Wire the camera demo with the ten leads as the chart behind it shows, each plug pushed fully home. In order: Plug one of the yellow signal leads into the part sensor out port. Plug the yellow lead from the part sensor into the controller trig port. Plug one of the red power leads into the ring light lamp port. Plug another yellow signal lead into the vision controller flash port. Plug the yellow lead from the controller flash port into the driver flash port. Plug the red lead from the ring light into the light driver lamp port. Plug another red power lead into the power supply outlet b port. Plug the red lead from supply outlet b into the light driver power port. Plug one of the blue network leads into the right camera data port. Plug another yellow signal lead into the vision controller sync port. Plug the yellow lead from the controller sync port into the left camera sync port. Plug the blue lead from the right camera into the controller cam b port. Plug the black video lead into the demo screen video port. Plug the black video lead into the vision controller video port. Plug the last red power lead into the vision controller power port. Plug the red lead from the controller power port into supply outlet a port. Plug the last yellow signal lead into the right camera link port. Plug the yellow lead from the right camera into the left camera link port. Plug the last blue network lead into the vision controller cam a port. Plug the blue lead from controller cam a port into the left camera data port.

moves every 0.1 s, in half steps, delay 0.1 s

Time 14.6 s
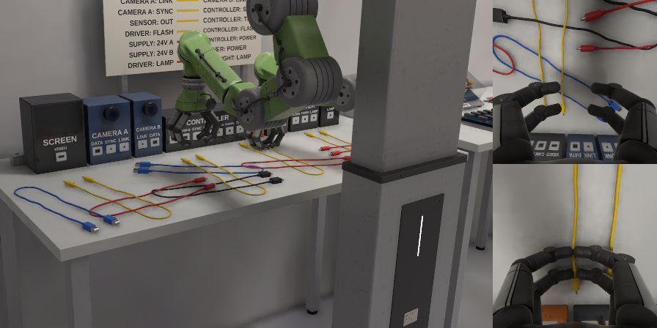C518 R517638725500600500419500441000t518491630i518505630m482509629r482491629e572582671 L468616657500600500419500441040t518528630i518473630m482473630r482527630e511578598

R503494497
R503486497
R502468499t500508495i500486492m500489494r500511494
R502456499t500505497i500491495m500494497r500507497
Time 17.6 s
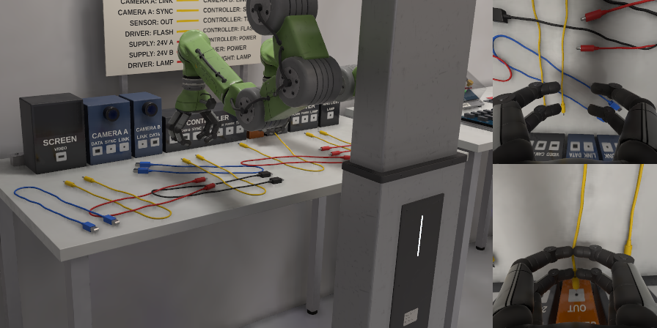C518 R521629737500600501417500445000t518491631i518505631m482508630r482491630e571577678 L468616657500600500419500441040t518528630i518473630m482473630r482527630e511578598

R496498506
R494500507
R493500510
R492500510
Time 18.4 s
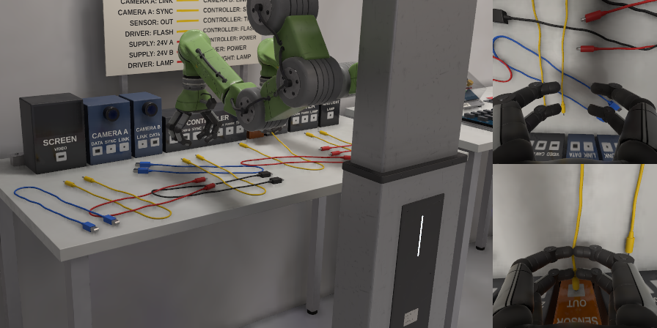C518 R519629740499600500416500445000t518491631i518505631m482509630r482491630e568575682 L468616657500600500419500441040t518528630i518473630m482473630r482527630e511578598

R491494515t500507496m500492496r500508496
R493494510t500507495i500489493m500491495r500509495
R494494507t500508495i500488493r500510495
R499498503i500487492m500489494r500511494
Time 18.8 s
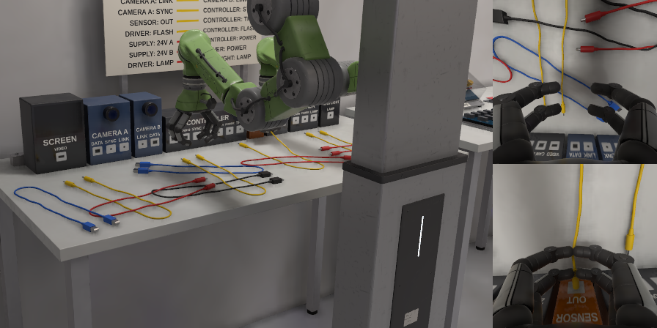C518 R518629741499600501416500445000t518491631i518505631m482508630r482491630e568575683 L468616657500600500419500441040t518528630i518473630m482473630r482527630e511578598

R500498500t500509494i500486491m500489493r500511493
R503500497t500510494m500488493r500512493
Rt500510493i500485490m500487492r500513492
Rt500511493i500484489r500514492
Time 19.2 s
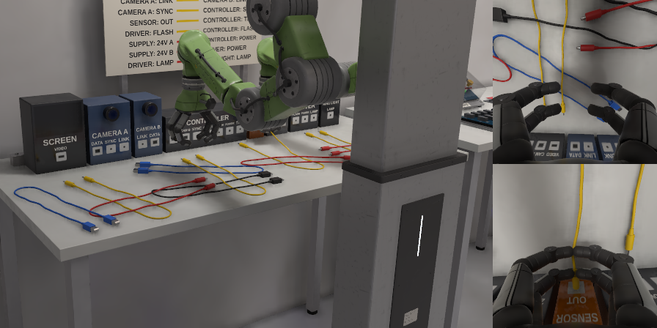C518 R519629741499600501416500445000t518492631i518505631m482508630r482492630e568575682 L468616658500600500419500441040t518528630i518473630m482473630r482527630e511578598

Rt500510493r500513492
Rt500507495i500489493m500491495r500509495
Rt500506497i500491495m500493497r500506497
hold
R503500497
R502500495t500506496m500493496r500507496
Rt500507495i500489493m500492495r500508495
Rt500508494i500487492m500490494r500510494
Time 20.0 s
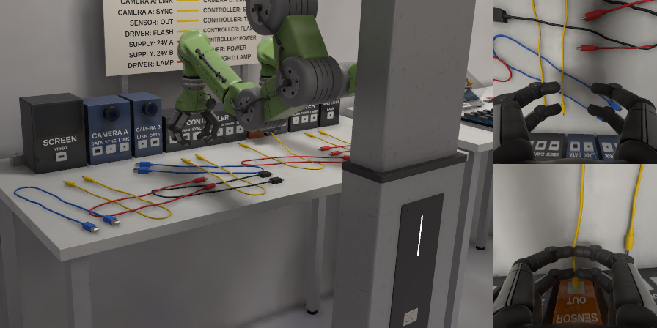C518 R518629741499600501416500445000t518492632i518505632m482508630r482491630e569575681 L468616658500600500419500441040t518528630i518473630m482473630r482527630e511578598

Rt500509494i500486491m500489493r500512493
Rt500510493i500485489m500487492r500513492
Rt500508494i500488491m500490493r500510493
Rt500497498i500502497m500502498r500499498
Rt500485499i500518499m500515500r500485500
Rt500481501i500523500m500520501r500481501
Rt500484502i500520501r500483502
Ri500510500
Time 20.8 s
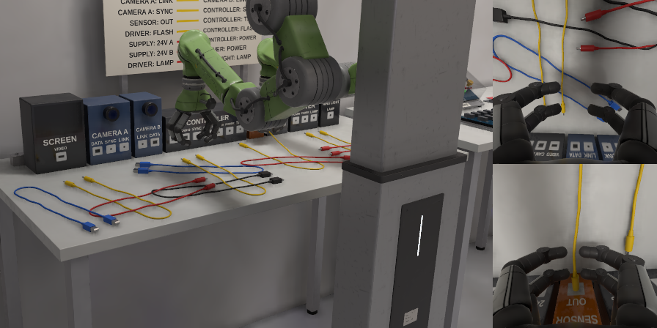C518 R519629741499600501416500445023t518479631i518518630m482519630r482480630e569575681 L468616657500600500419500441040t518528630i518473630m482473630r482527630e511578598

Rt500498500m500503500r500497500
hold
Rt500501499
hold
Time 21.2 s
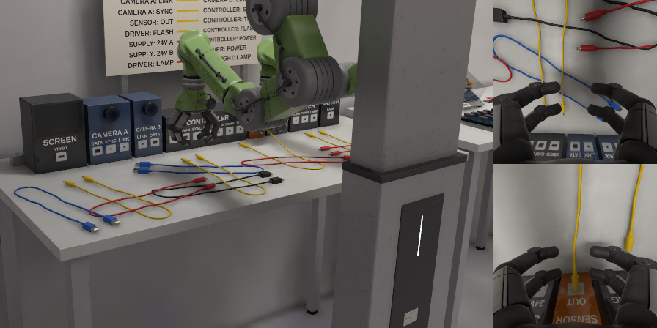C518 R519629741499600501416500445041t518471632i518528630m482528631r482472631e569575681 L468616657500600500419500441040t518528630i518473630m482473630r482527630e511578598

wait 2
R503498497
hold
R505494496
R506488493
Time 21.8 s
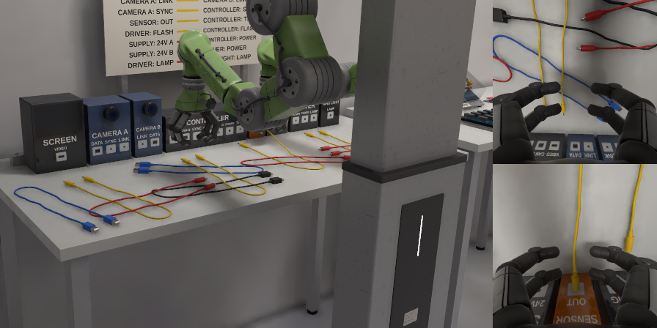C518 R519629741499600501416500445040t518472631i518528630m482528631r482472631e569575681 L468616657500600500419500441040t518528630i518473630m482473630r482527630e511578598

R508482488
R507476481
R499476470499498498500
R485482454497494499500
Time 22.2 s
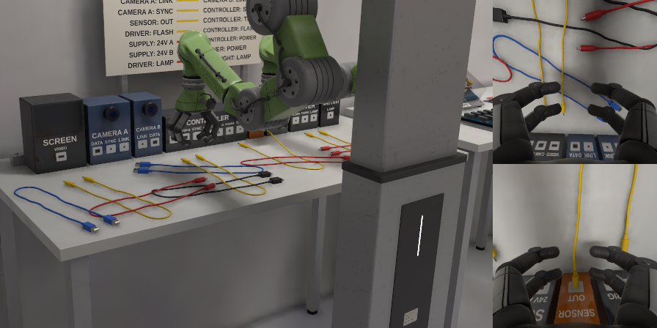C518 R520626738499600501416500445040t518472631i518528630m482528631r482472631e570575679 L468616657500600500419500441040t518528630i518473630m482473630r482527630e511578598

R471490443497492499500e492502477
R458498433499490498500e488506475
R455508435499490498500e487506475
R461514443498492501500e488506479
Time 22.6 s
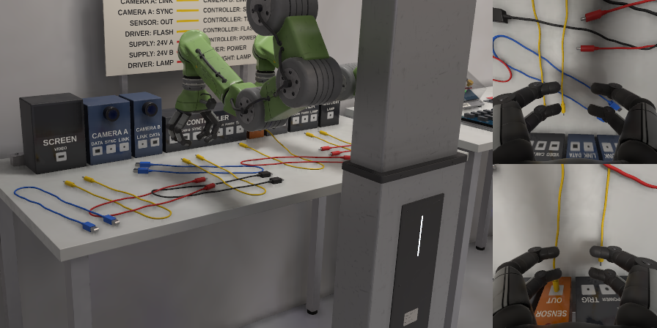C518 R514623727500600501419500441040t518472631i518528630m482528631r482472631e569575674 L468616657500600500419500441040t518528630i518473630m482473630r482527630e511578598

R472516458e492506486
R484512474500498500500e494506492
R494508487
hold
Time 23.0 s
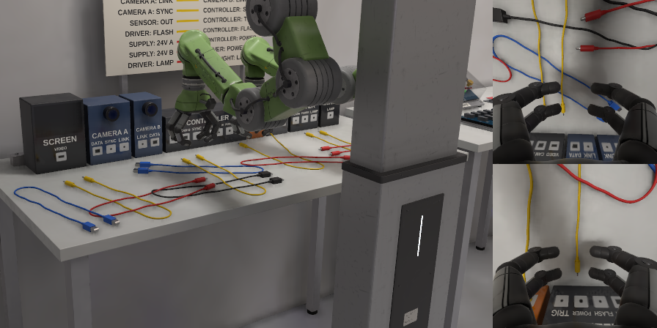C518 R507627717500600500422500438040t518472631i518528630m482528631r482472631e567577670 L468616657500600500419500441040t518528630i518473630m482473630r482527630e511578598

hold
hold
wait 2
R500498500
hold
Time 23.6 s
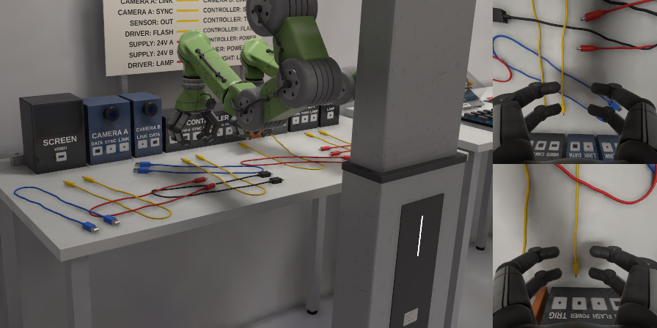C518 R507627717500600500422500438040t518472631i518528630m482528631r482472631e567577670 L468616657500600500419500441040t518528630i518473630m482473630r482527630e511578598

hold
hold
R500504500t500505500i500495500m500495500r500505500
R500512500
R500518500i500495500m500495500r500505500
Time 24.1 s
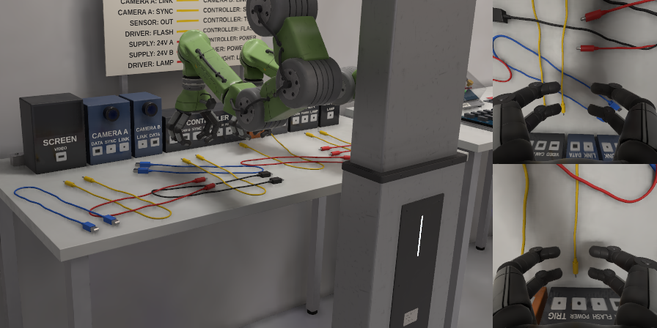C518 R507628717500600500422500438035t518475631i518526630m482526631r482474631e567577670 L468616657500600500419500441040t518528630i518473630m482473630r482527630e511578598

R499524503500498500500t500502500i500495500m500495500r500505500
R499526503t500502500i500495500m500495500r500505500
R500526500t500502500i500495500m500495500r500505500
R500524500t500503500i500495500m500495500r500505500
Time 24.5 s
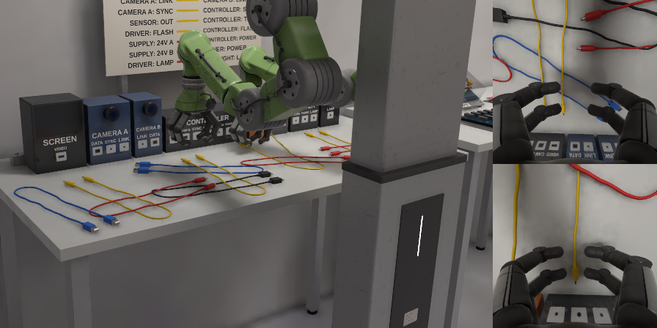C518 R506633718500600500422500437026t518478631i518520630m482520631r482480631e567579670 L468616657500600500419500441040t518528630i518473630m482473630r482527630e511578598

R502520499t500504500i500495500m500495500r500505500
R502516499t500504500i500495500m500495500r500505500
R502510499t500504500i500495500m500495500r500505500
Rt500504499i500495500m500495500r500505500
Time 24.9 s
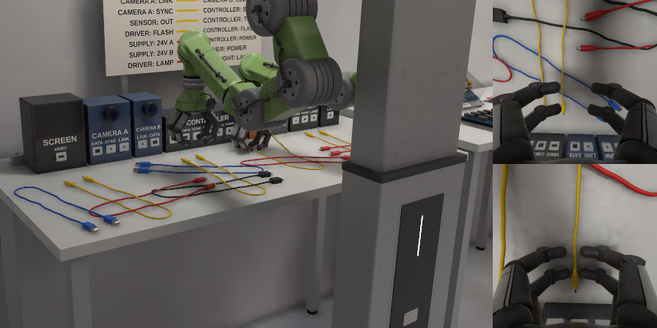C518 R506638718500600500422500437016t518482631i518514630m482514631r482486631e567581670 L468616657500600500419500441040t518528630i518473630m482473630r482527630e511578598

Rt500504500i500495500m500495500r500505500
Rt500504500i500495500m500495500r500505500
Rt500504500i500495500m500499500r500501500
Rt500505500i500495500
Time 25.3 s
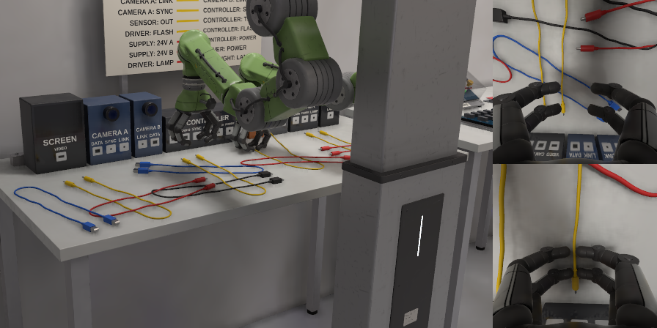C518 R506638718500600500422500437005t518487631i518508631m482510631r482490631e567581670 L468616657500600500419500441040t518528630i518473630m482473630r482527630e511578598

Rt500505500i500495500m500501499r500499499
Rt500505500i500495500
Rt500505500i500494500
Rt500502498i500496497m500496498r500504498
